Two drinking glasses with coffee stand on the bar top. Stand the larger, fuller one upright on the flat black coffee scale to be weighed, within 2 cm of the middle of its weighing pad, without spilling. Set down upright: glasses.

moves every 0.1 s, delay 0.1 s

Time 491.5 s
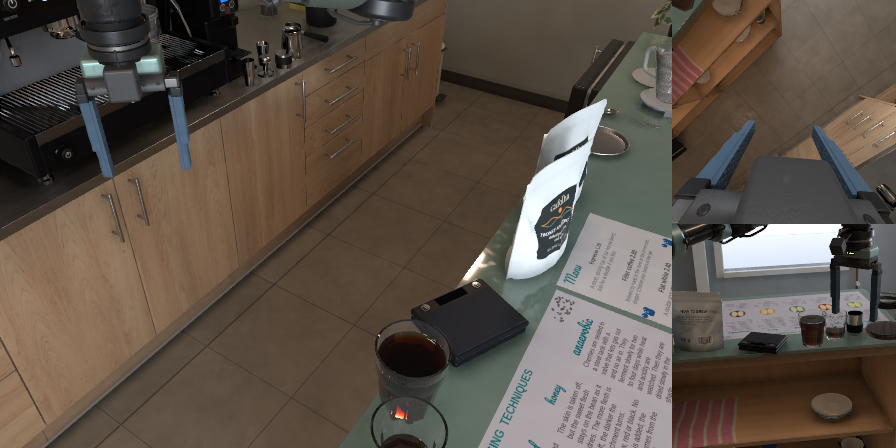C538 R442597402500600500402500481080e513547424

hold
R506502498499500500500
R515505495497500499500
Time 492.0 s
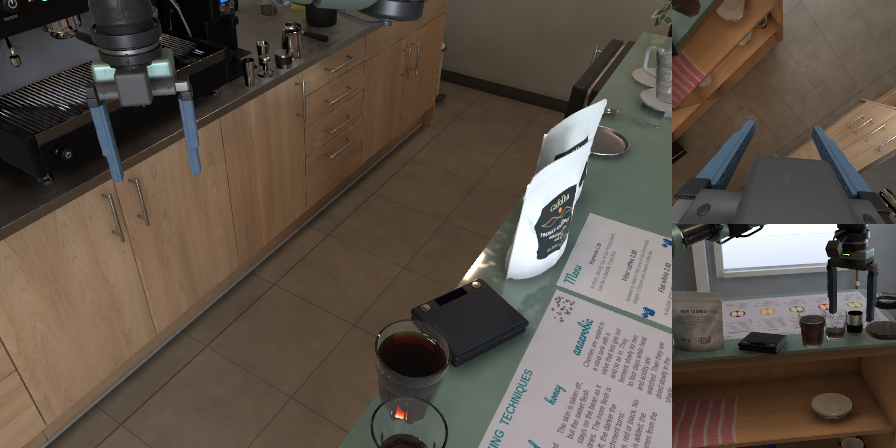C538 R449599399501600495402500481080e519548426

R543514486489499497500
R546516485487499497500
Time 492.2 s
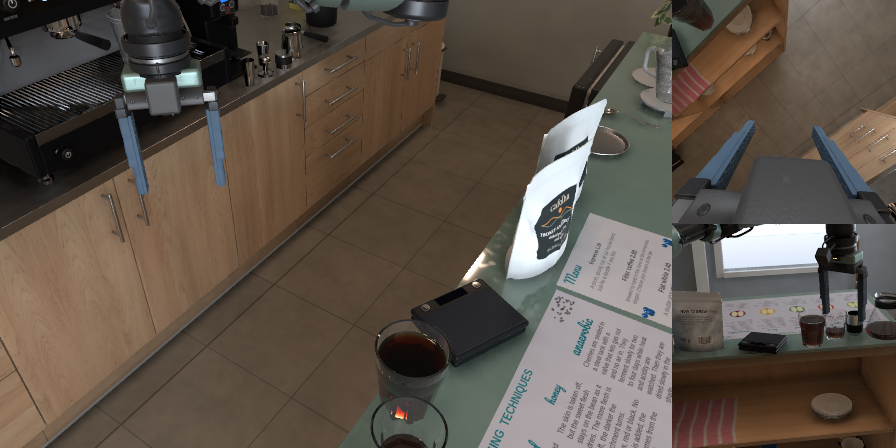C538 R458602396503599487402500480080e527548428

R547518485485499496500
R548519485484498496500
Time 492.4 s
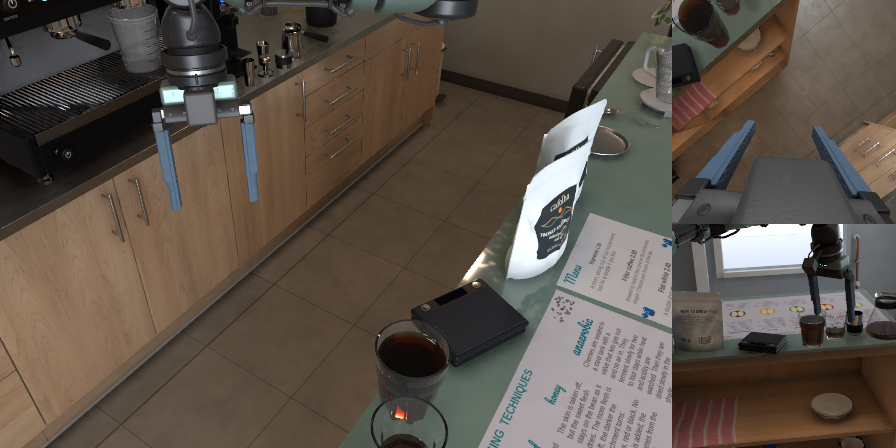C538 R468606393506597475402501479080e536549432

R547520486483498496500
R547520486483498496500e533510524
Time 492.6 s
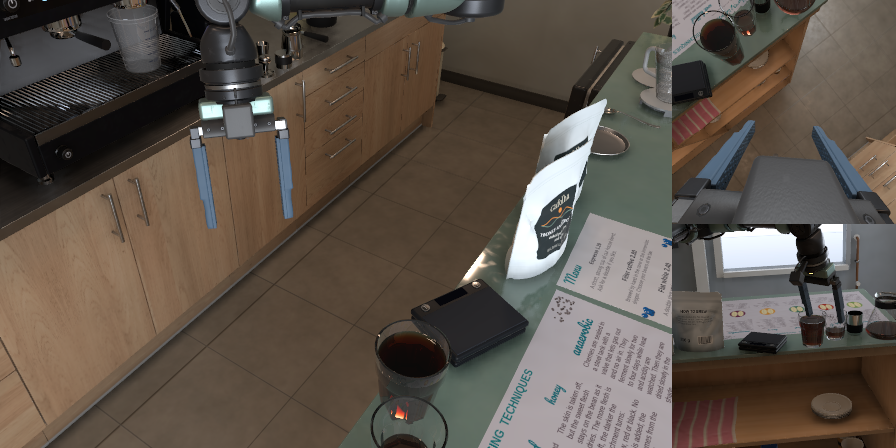C538 R479611390509593463403501477080e545550438

R545521485483498496500e531512525
R545523485483498496500e528513526
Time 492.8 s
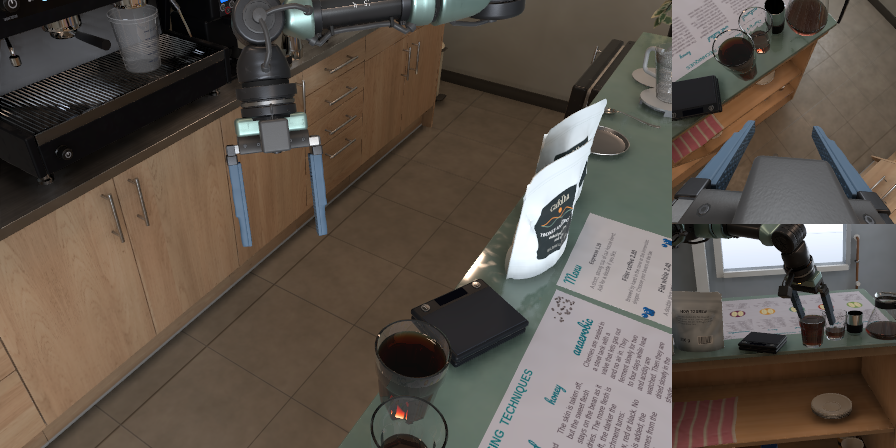C538 R487614387512588455403500476080e548552440

R544524485483498495500e525516525
R542526484484499496500
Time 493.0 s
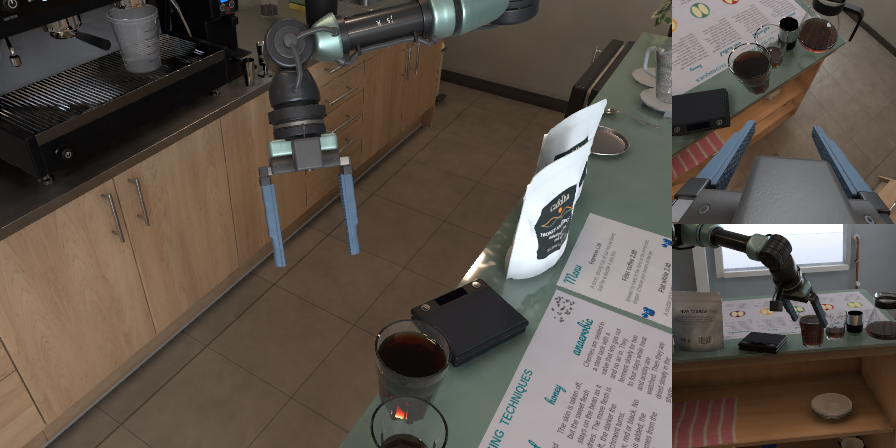C538 R499621383516579441403501474080e557556449

R537527483486499497500
R532526483488499497500
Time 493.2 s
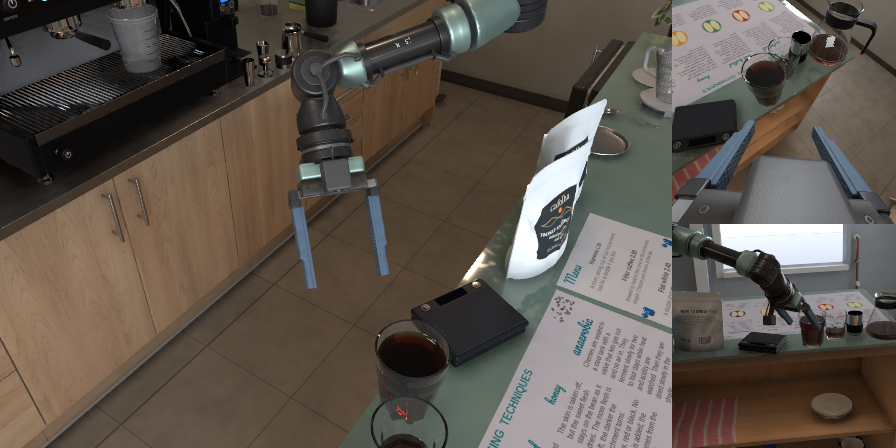C538 R506626381518574435403500474080e560559452

R524523484491499497500
R516520485494499498500
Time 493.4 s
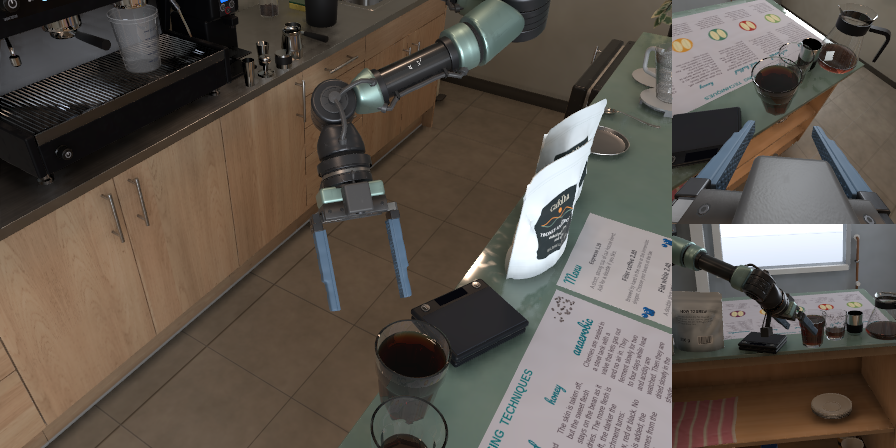C538 R513633376520567428404500473080e562565456

R509516488496499499500
R505511492
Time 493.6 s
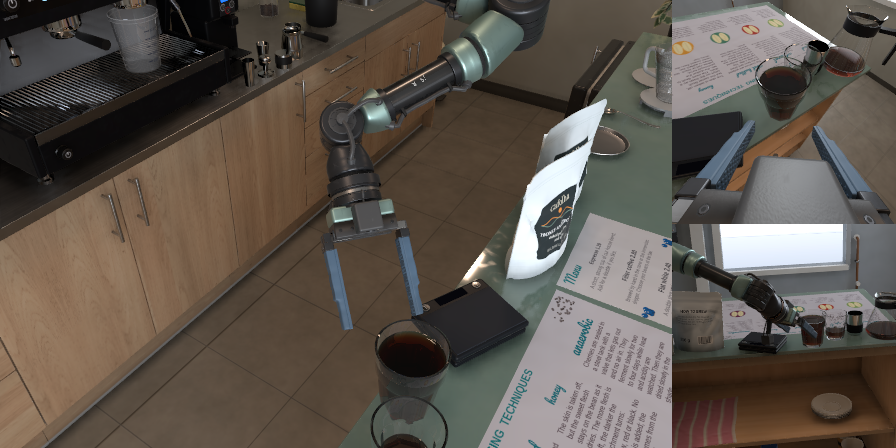C538 R515636373521564426404500472080e562568456

R502506496
hold
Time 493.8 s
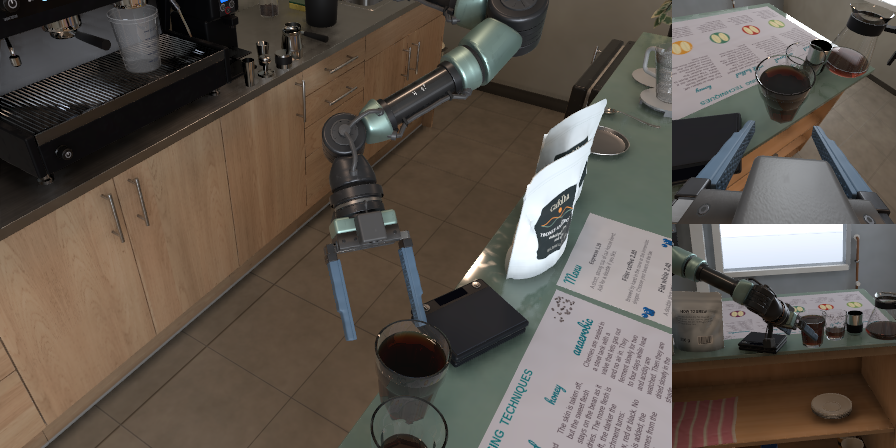C538 R516638372521564426404500472080e562568456

R500500500
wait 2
R503501495
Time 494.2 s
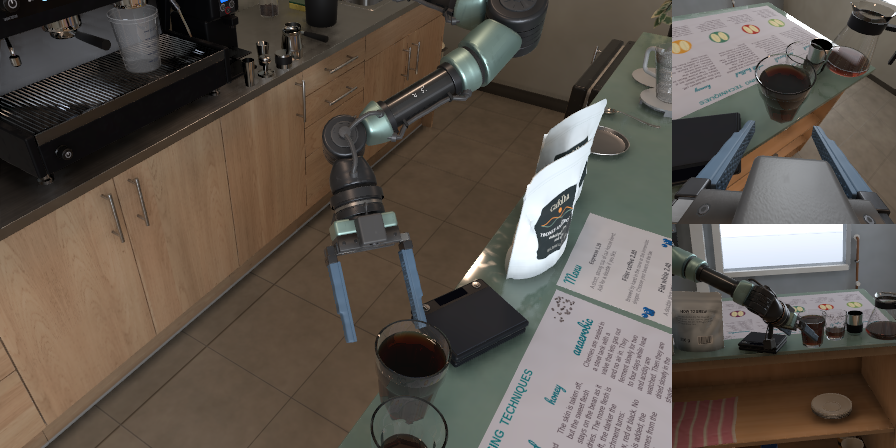C538 R516638372521564426404500472080e562569456

R506504487
R508508478
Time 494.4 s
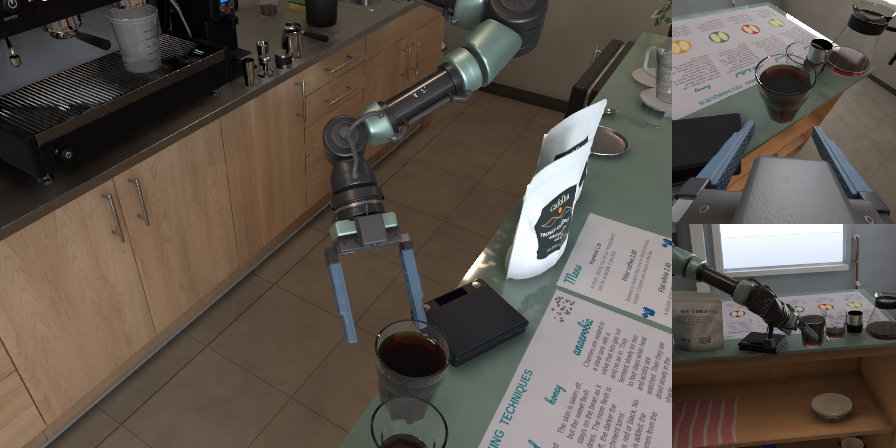C538 R517638371521564426404500472080e561569455

R509512472
R508512472
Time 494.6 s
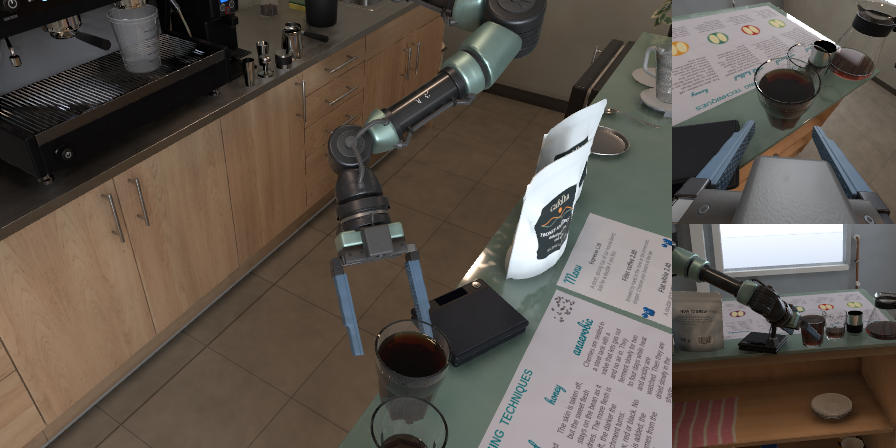C538 R518640367521564426404500472080e561569454

R507511475
R506508481
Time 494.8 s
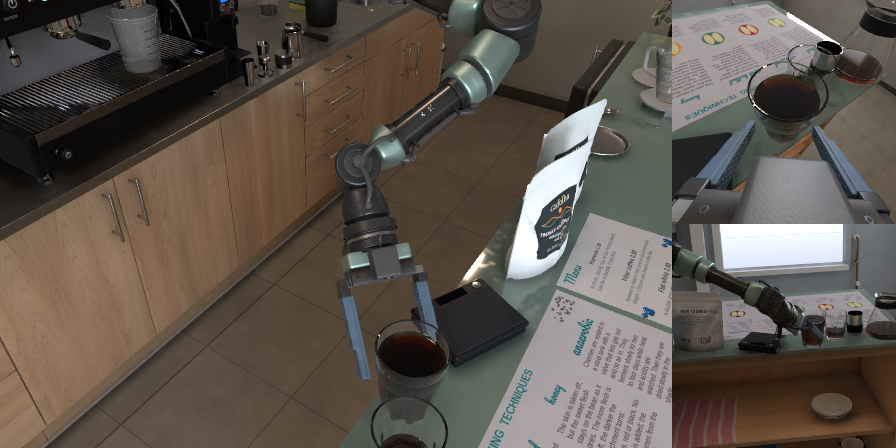C538 R520643359521564426404500472080e557571451

R503506487
R502504493
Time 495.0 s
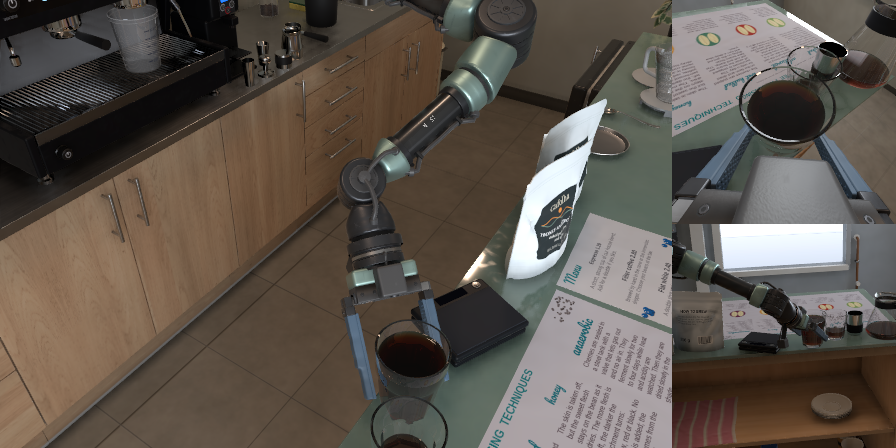C538 R522645355521564426404500472080e556571450

R501502496
hold
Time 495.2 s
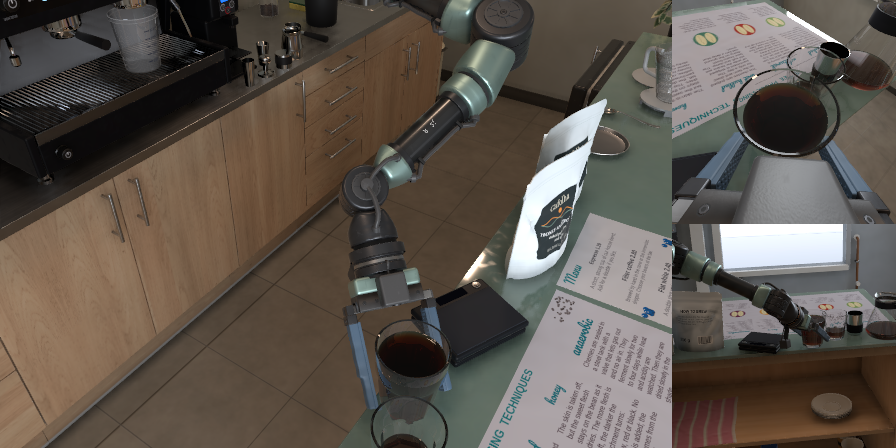C538 R522646354521564426404500472080e556572449

hold
R500500500500500500460
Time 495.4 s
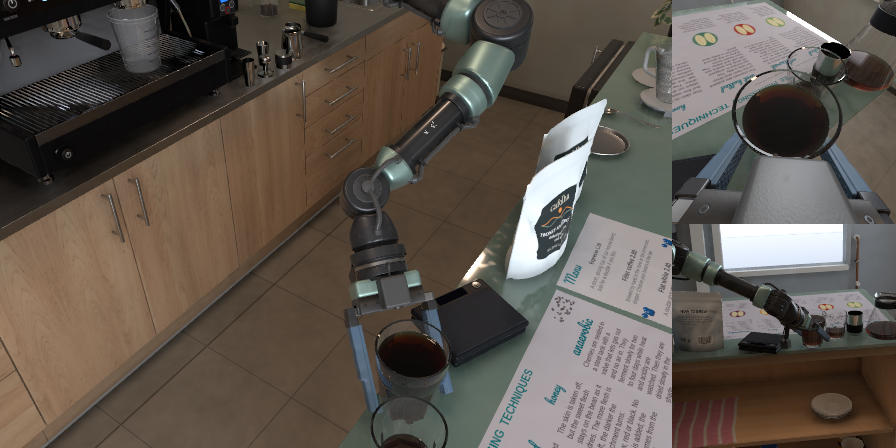C538 R522646354521564426404500472080e556572449

R500500500500500500460
R500500500500500500460
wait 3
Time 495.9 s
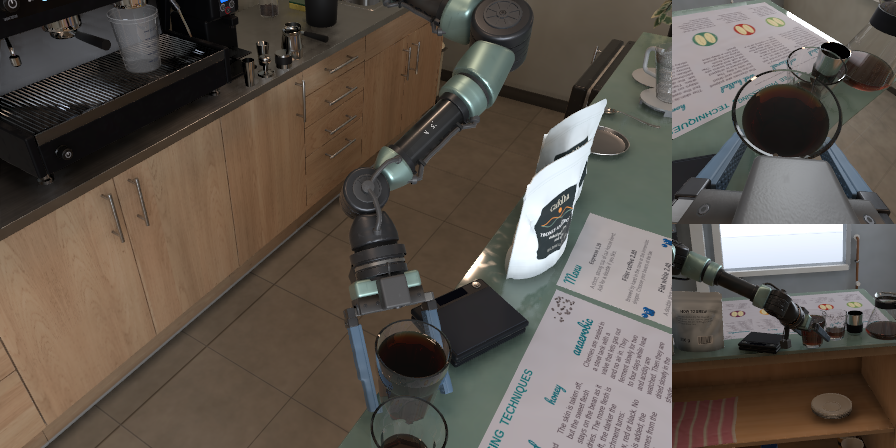C538 R522646354521564426404500472075e556572449

R500500500500501500460
R500500500500500500490
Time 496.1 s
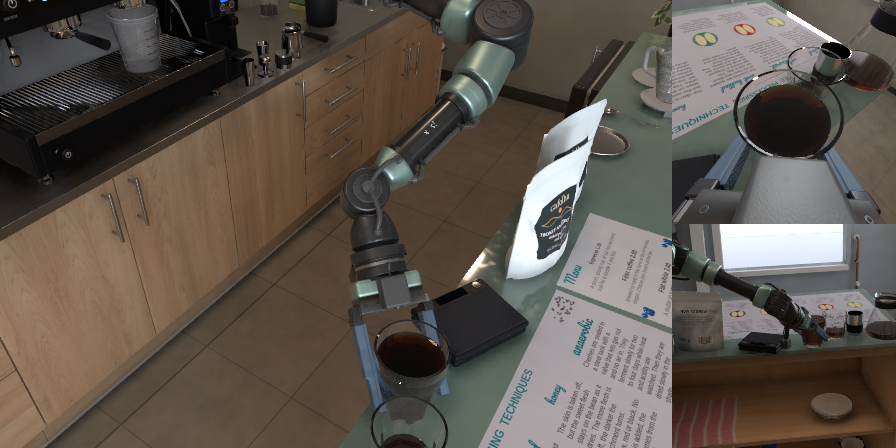C538 R522646354521564426404500473070e556572449

R500500500500500500490
R500500500500500500490
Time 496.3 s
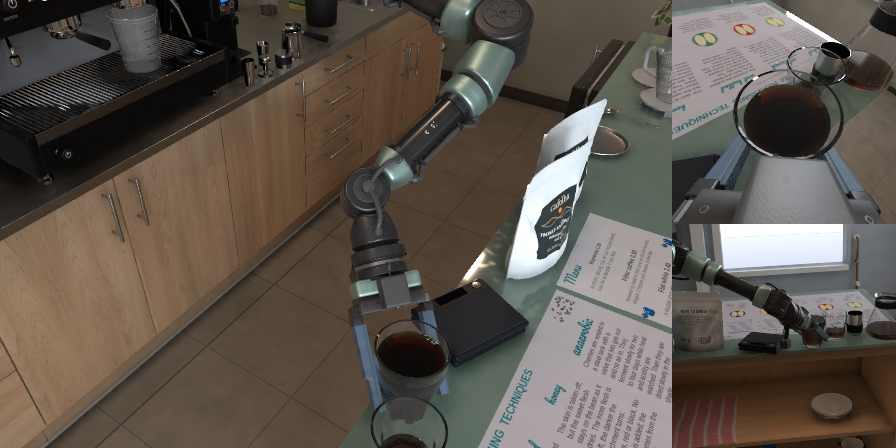C538 R522646354521564426404500472070e556572449

hold
hold
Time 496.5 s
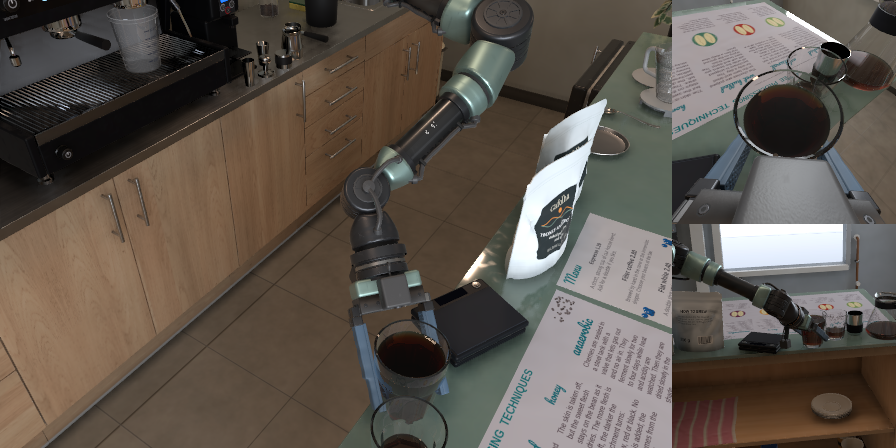C538 R522646354521564426404500473070e556572449

hold
hold
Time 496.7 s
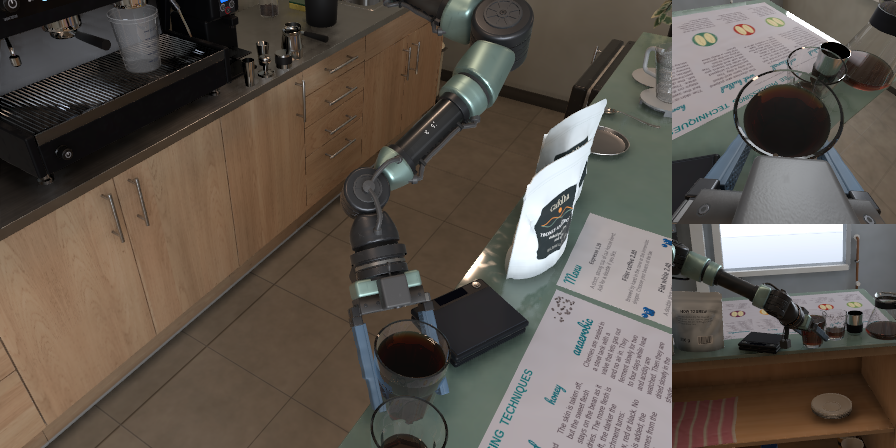C538 R522646354521564426404500473070e556572449

R500495501
R501489502
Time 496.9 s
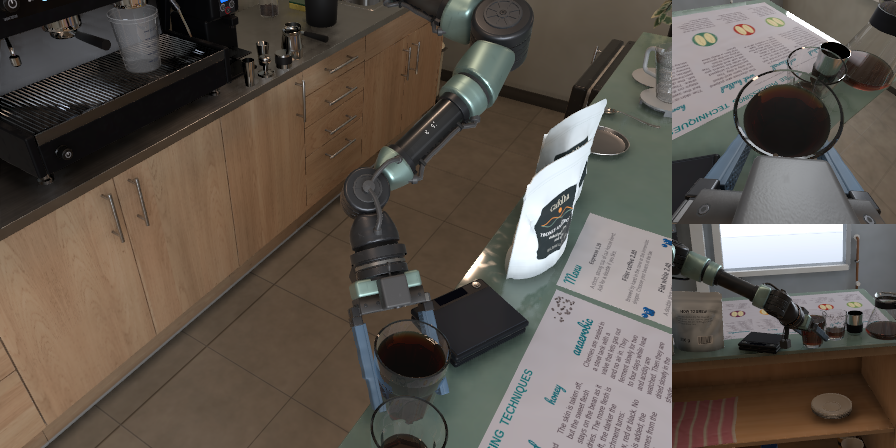C538 R522646354521565427404500473070e556571449

R505480504
R510476510500499500500
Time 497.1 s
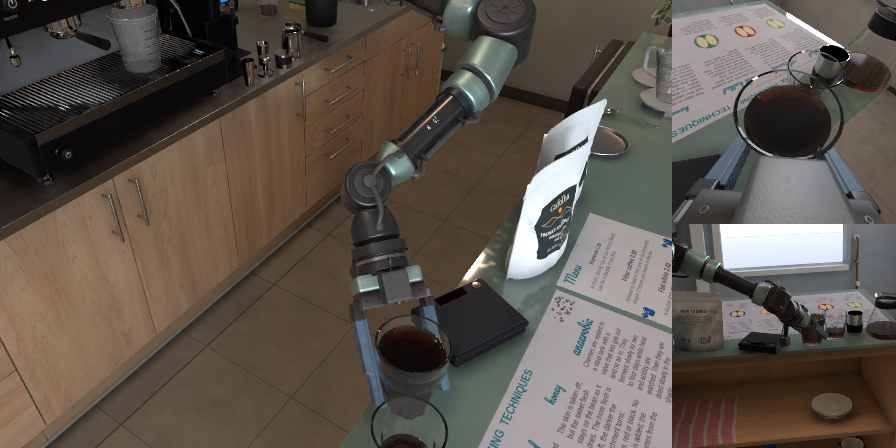C538 R523643354521564427404500473070e556570450

R517474519500498500500
R522478526500498500500
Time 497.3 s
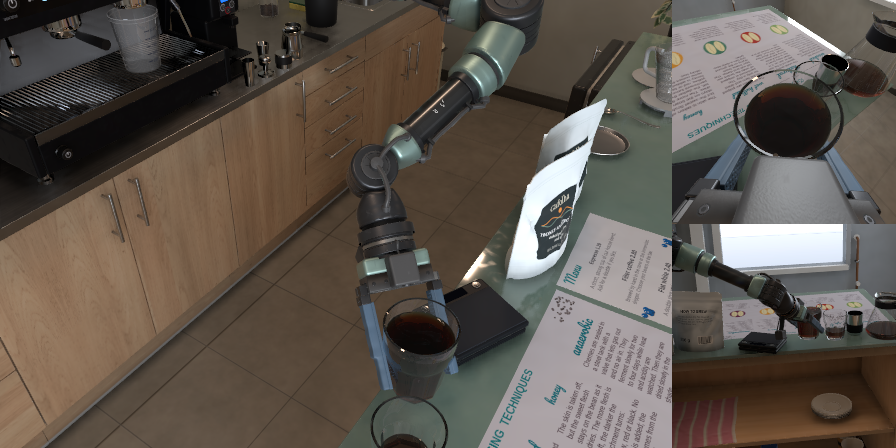C538 R526637359522565427404500471070e561564454

R528485530499497500500e520490531
R531492533499496500500e520495536
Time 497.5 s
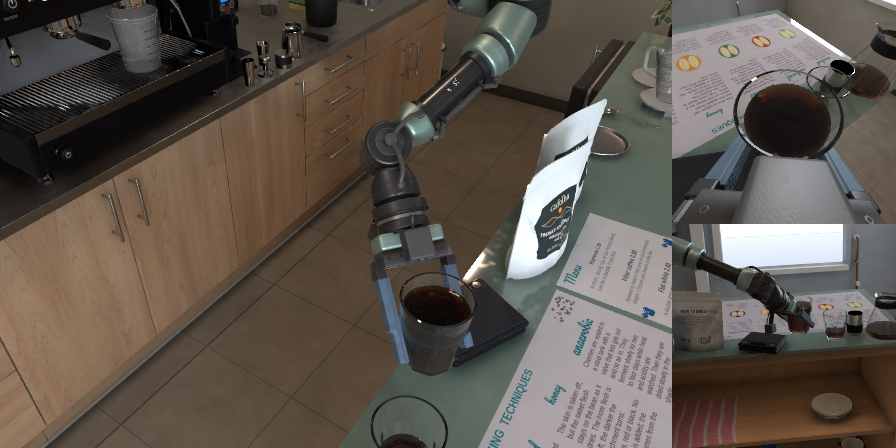C538 R530634363523565427405500470070e563562457

R530498533500497500500
R527502530500497500500
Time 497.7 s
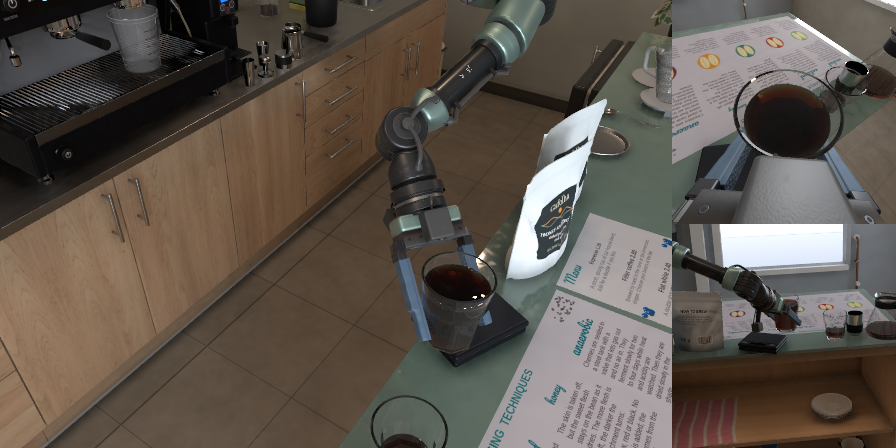C538 R538633371525564427406500467070e568561465

R521504524
R516505518500499500500
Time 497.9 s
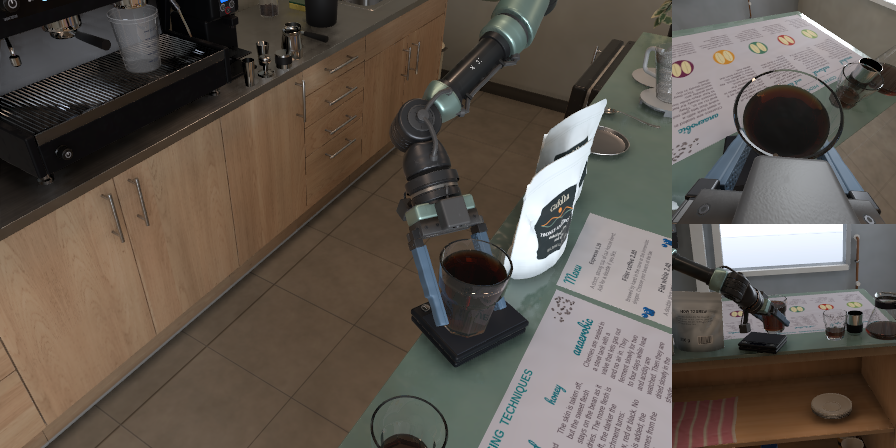C538 R544634378526564428406500465070e572560475

R510504512500499500500
R506502507
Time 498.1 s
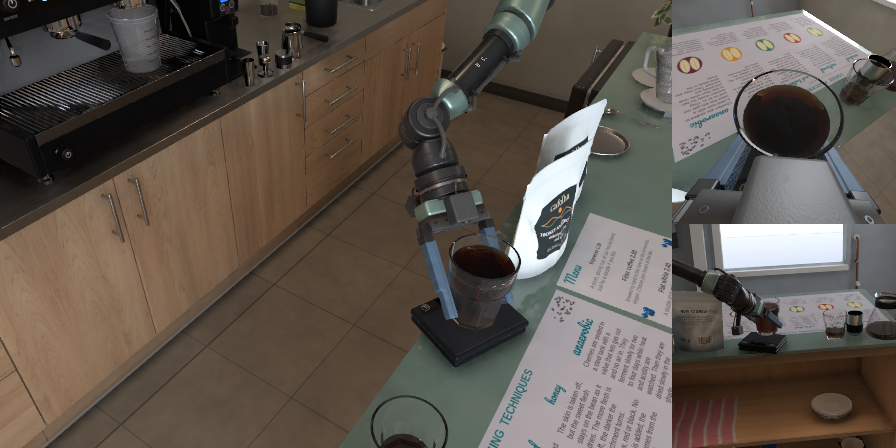C538 R547635381527564428406500465070e573561478

R502501503
hold
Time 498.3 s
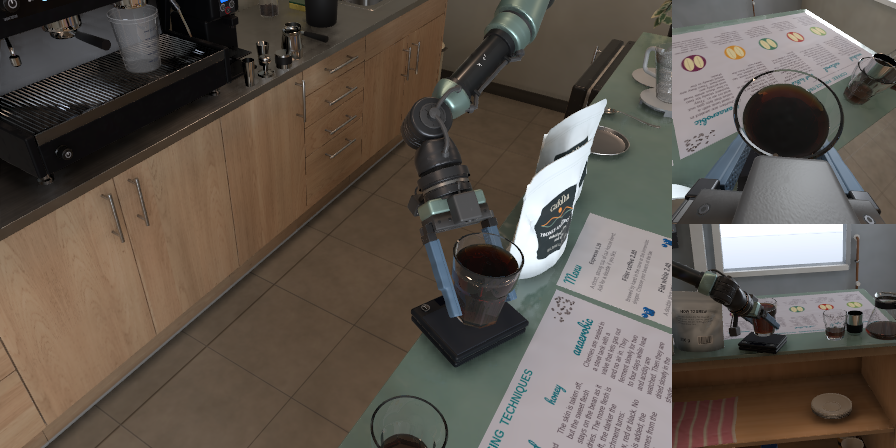C538 R547636381527564428407500465070e573561479

hold
hold
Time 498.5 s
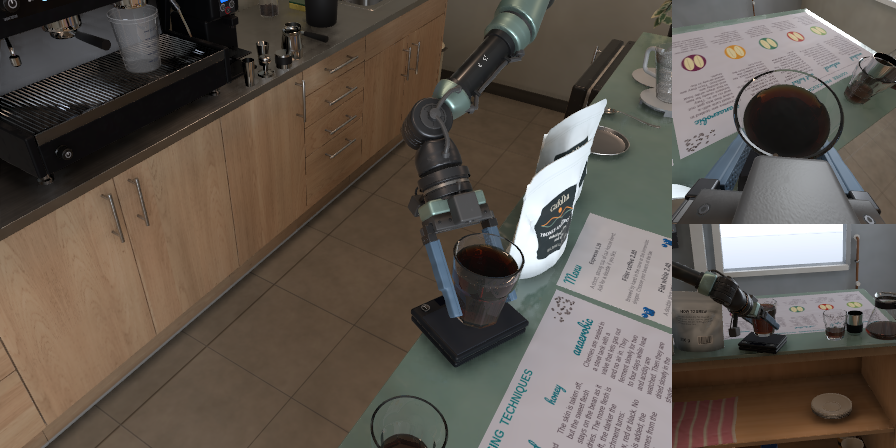C538 R547636381527564428407500465070e573561479

hold
hold
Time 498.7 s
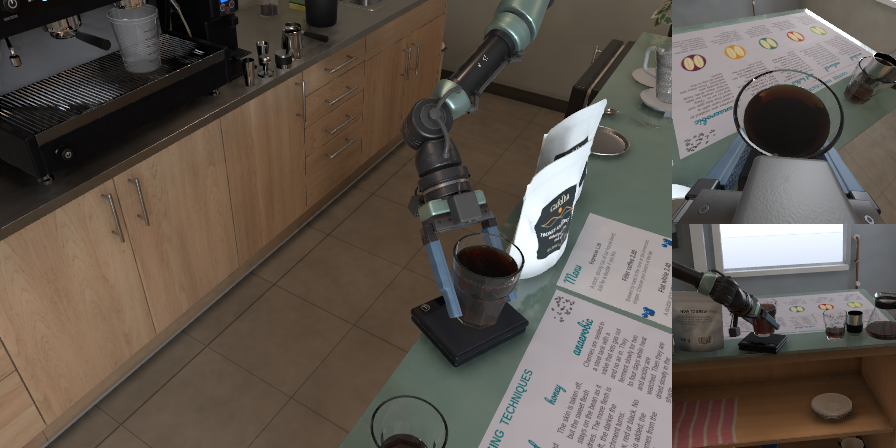C538 R547636381527564428407500464070e573561479

hold
R499502501e500527512
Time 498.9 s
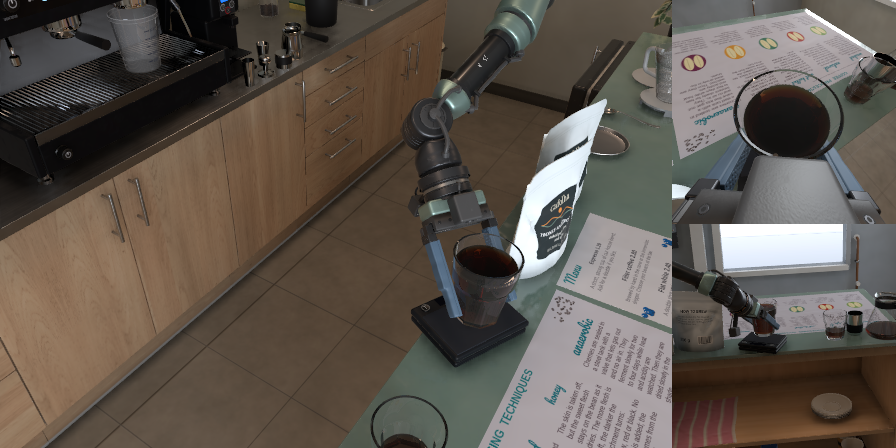C538 R547636381527564428407500464070e573561479

R500504501e499549524
R501502501e498534517
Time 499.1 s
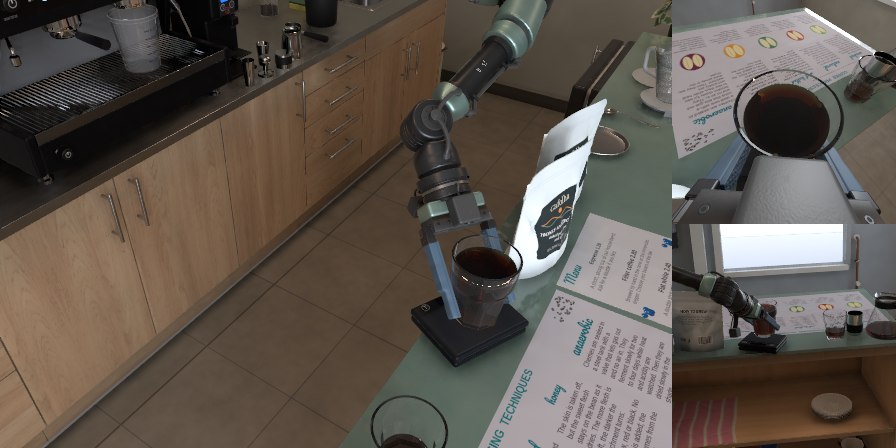C538 R547637381527565429407500464070e573571484

R501500500500500500500e499510505
R500500500
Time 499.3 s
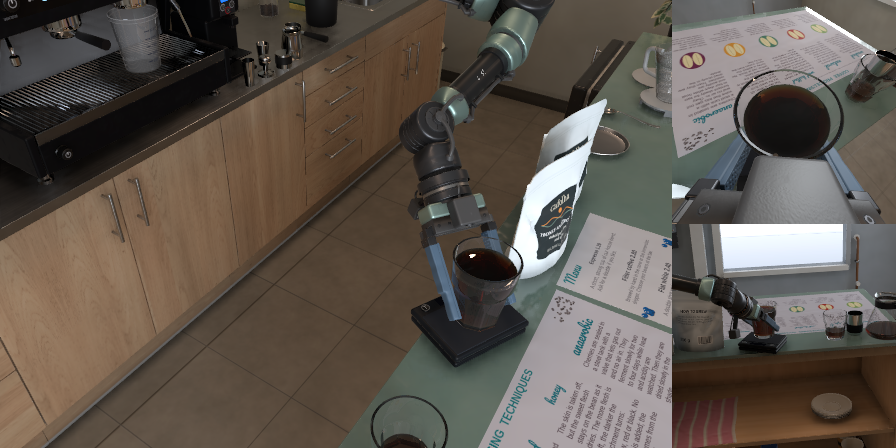C538 R548637381527565429407500464070e573574485

hold
hold
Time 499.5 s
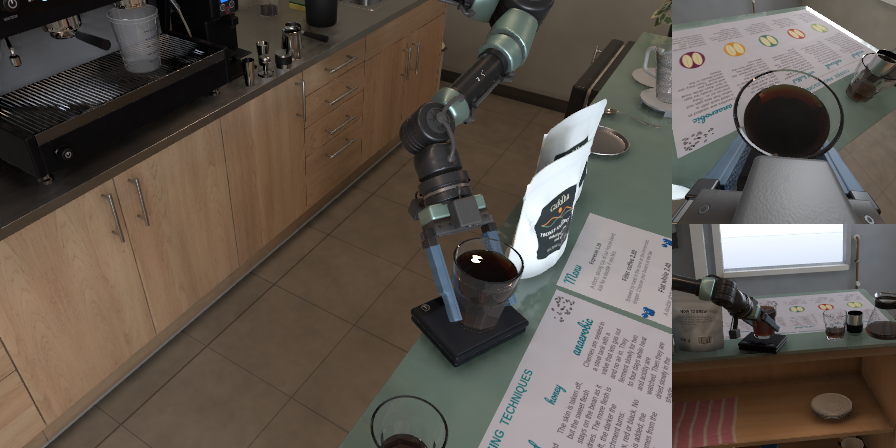C538 R547638381527565429407500464070e573574485

hold
hold
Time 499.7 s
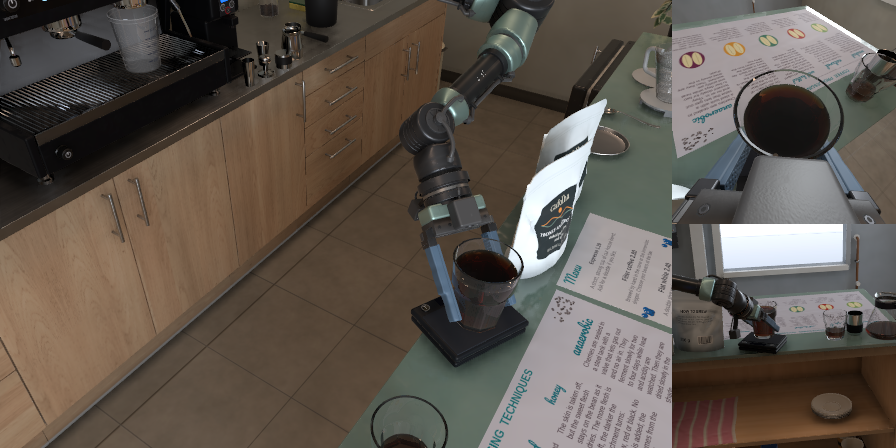C538 R547638381527565429407500464070e573574485

hold
hold
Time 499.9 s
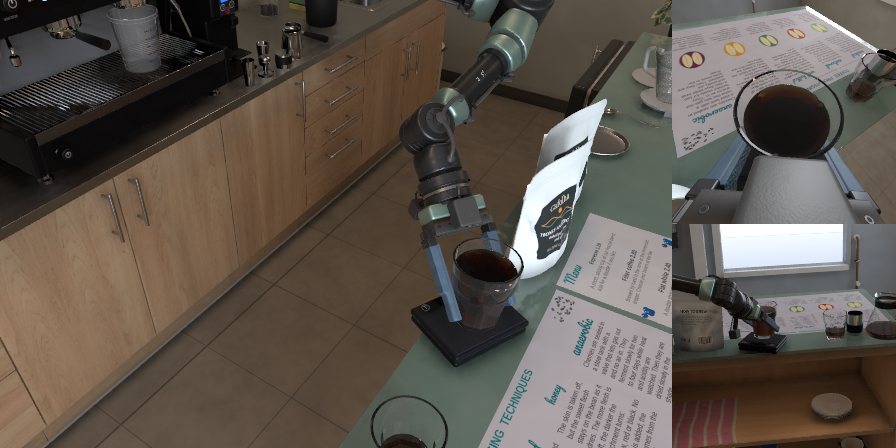C538 R547638381527565429407500464070e573574485

hold
hold
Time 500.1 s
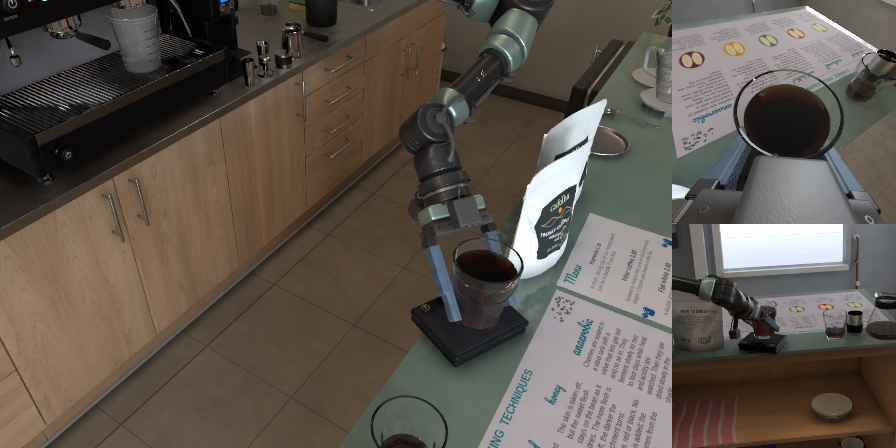C538 R547638381527565429407500464070e573574485

hold
hold
